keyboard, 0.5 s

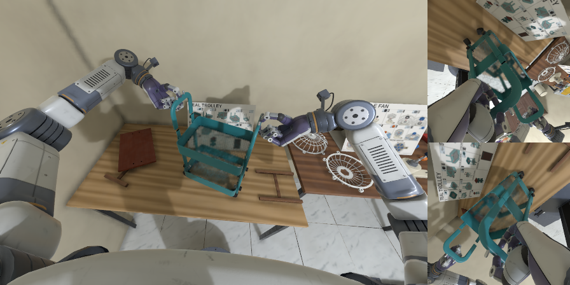R 138 303 341, -97 -9 21, -8 99 7, 8, tips 18 30 107, 18 61 108, 6 45 63, -10 43 56, -22 42 51. L -114 293 454, 91 -5 -42, -4 -100 4, 6, tips 18 -32 107, 18 -60 108, 6 -45 62, -10 -43 56, -22 -42 51. Base. Head 5 49. Camera 768, 0 76 65, 100 0 0

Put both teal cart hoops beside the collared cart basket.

R> f8 x8 L> x6
